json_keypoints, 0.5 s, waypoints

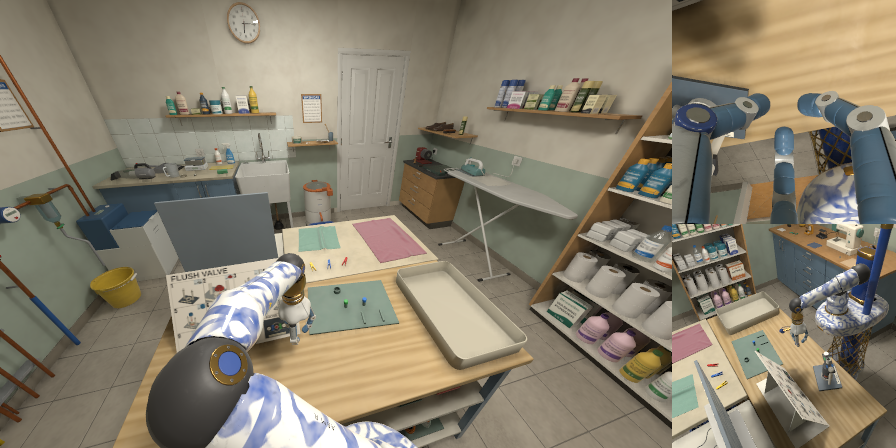R 463 134 997, -1 1 -100, -71 -71 0, 27, tips 0 -22 146, 18 11 147, -18 11 147. Base. Camera 27 129 1624, 83 -22 -51, -25 -97 0
{"arm": {"points": [464.4, 132.7, 1117.3, 479.9, 150.5, 997.3, 446.5, 117.2, 997.3], "thumb": [0.0, -21.8, 146.4], "index": [18.5, 10.9, 146.7], "middle": [-18.5, 10.9, 146.8]}, "base": [0.0, 0.0, 0.000]}

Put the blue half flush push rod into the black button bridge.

{"arm": {"points": [563.9, -36.5, 1077.1, 579.3, -17.4, 957.2, 547.8, -53.8, 957.1], "thumb": [0.0, -22.1, 146.5], "index": [18.9, 11.4, 147.0], "middle": [-19.0, 11.2, 147.0]}, "base": [0.0, 0.1, 0.000]}
